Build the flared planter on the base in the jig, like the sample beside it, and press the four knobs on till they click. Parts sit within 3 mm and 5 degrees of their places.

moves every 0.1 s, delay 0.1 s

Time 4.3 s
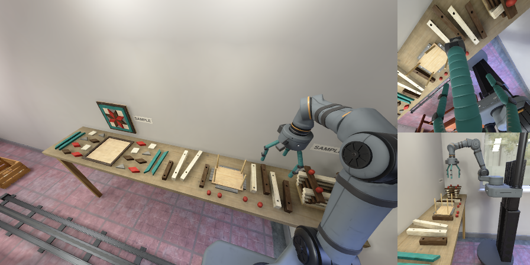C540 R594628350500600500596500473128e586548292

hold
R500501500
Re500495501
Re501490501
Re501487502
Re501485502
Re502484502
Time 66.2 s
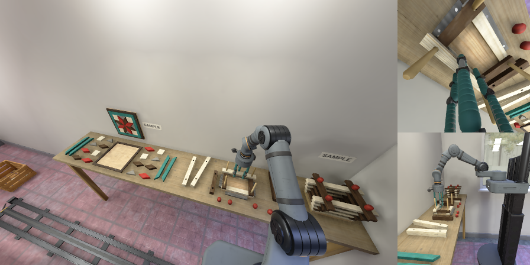C540 R569700383500600500473500404052e570582345

R500475500500500500497
R501458500
R507449497499495500500
R517449493499489500500
R531457488499481500500
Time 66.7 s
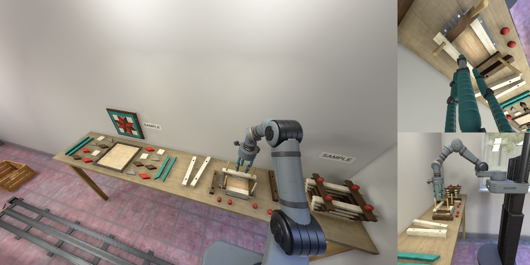C540 R571681382500600500478500402048e571572338

R543468482499473500500
R550480479499468501500
R552491478499466500500
R552500479500466500500
R551506479500465500500
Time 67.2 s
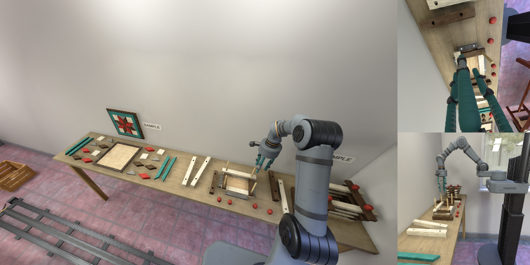C540 R595668372500600500532500405048e584563325

R552512478499465500500
R552518478499466500500
R550525479500467500500e535516491
R547532480501468499500e535521493
R542537482500472499500
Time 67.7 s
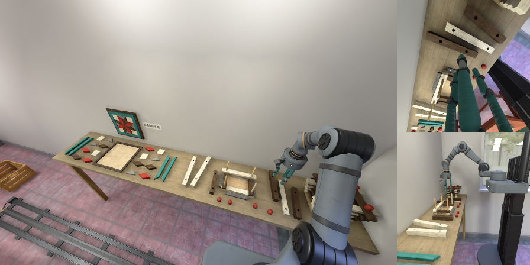C540 R623678360500600500582500443048e603568318

R534541486500477500500
R524541490500483500503
R515536494501490499500
R507527497501495499500
R502518499
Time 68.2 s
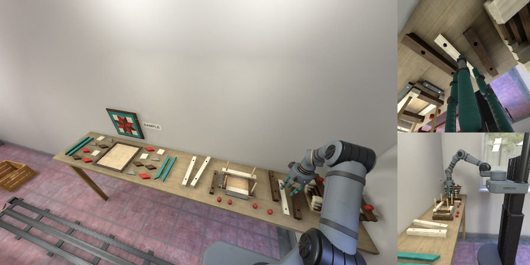C540 R637699355500600500596500474048e617582320

R501510500
R500505500
R500502500
hold
R500501500
hold
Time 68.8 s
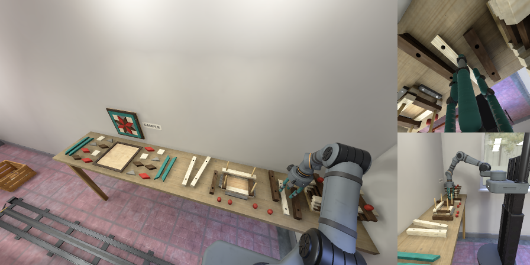C540 R638703355500600500597500474051e618585321

R500500500500500500497
hold
hold
hold
hold
R500505502500501500500
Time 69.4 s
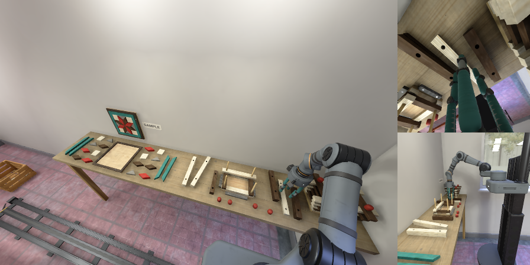C540 R638703354500600500597500474049e618586321

R501511503500503500500
R501517503
R500519502
R500515501
R500509500500500500460
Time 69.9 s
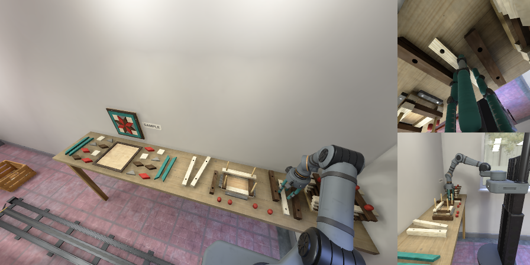C540 R638710355500600500596500472048e619591324

R500505500500500500460
R500504500500500500460
R500502500501500500460
R500502500500500500490
R500502500500500500490
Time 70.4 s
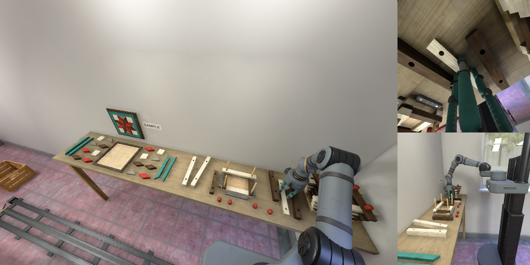C540 R638712356500600500596500472041e620593324

R500502500500500500490
hold
hold
R500494500
R500483500
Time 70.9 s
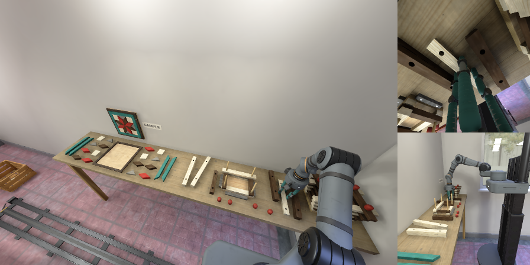C540 R638712356500600500596500472040e620593324

R498466499500502500500
R493452499500505500500
R482446499499510500500
R472447498499515500500
R462452498499522500500
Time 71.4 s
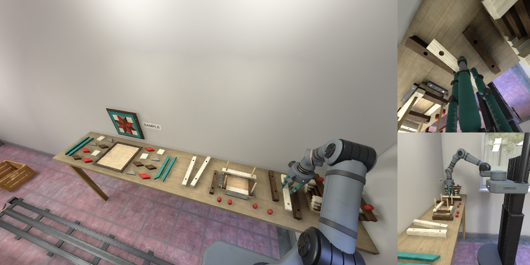C540 R634693355500600501593500464040e614578319

R455458497499526501500
R449464496499529501500
R446469496499532501500
R443475496499533501500
R442480495499534501500e467484488
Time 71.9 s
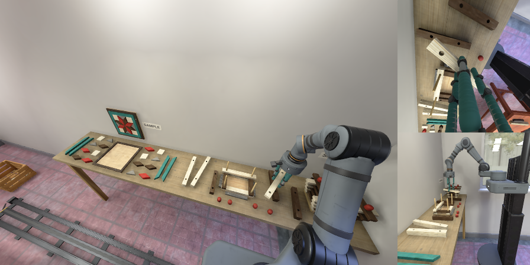C540 R610671353501600501565500424040e596559311

R441484495499534501500
R442488495499534501500
R444494496499533501500
R448499496500530501500
R457503497500525500500
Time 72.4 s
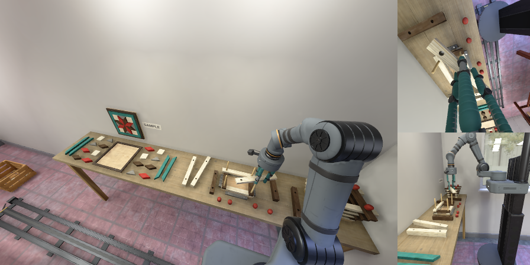C540 R579663350500600500506500400040e578551306

R467506497499520500500
R479507498500513501500
R488506499500508501500
R495503500
R499502500
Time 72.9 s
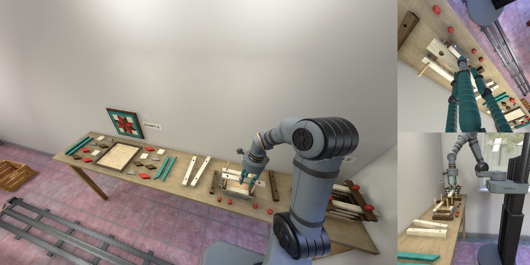C540 R563666349500600500474500403040e569550308

R500502500
hold
hold
hold
R503502508
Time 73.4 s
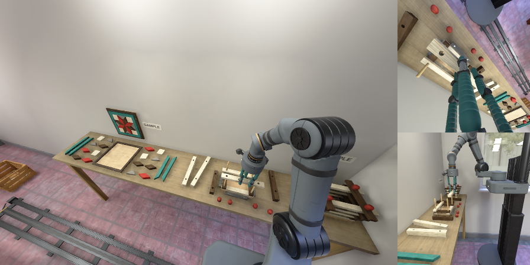C540 R563667349500600500473500404040e568551309

R505504515
R505509516
R504512512
R502511507
R501508502
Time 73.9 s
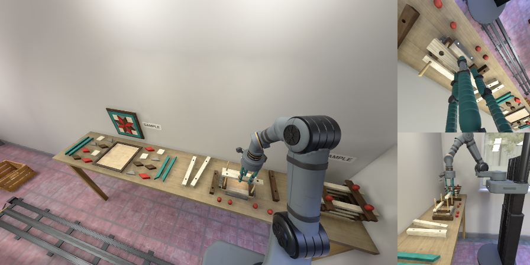C540 R565671355500600499473499404040e569554315

R500507500501500500500
R500510499
R500520499
R500530500
R500536500
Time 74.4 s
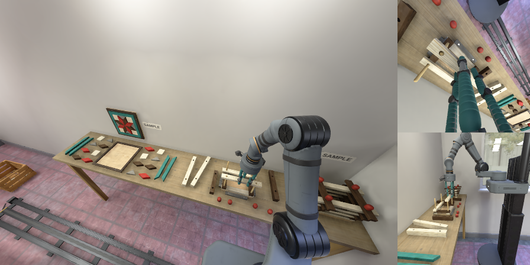C540 R565679355500600500473500404040e569557320

R500537500
R500535500
R500532500
R500523500
R500514500
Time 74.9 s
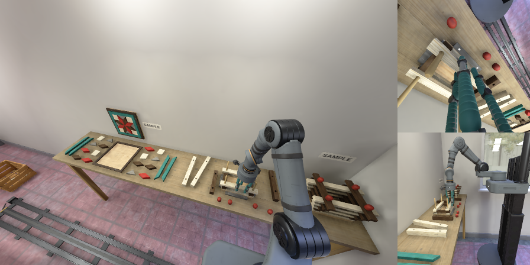C540 R565698355500600499473499404040e568569334

R500506499
hold
hold
R500502499499500500511
hold
